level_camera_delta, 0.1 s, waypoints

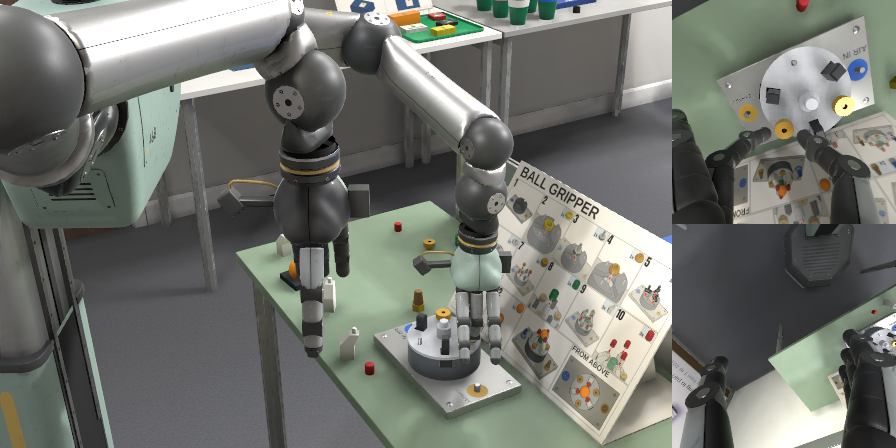R -42 502 792, 0 100 0, 5 0 100, 126, tips 0 -75 145, 23 74 147, 0 74 147, -23 74 147. L 179 797 1165, -4 100 2, 0 -2 100, 29, tips 0 24 145, 23 -103 129, 0 -22 147, -23 -102 129. Base. Camera 897, -2 46 89, 100 4 0

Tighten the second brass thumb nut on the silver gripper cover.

R500500500500500500500i500500500 L501500500503424498499t500500500i500501501m500501500r500501500 B500500500
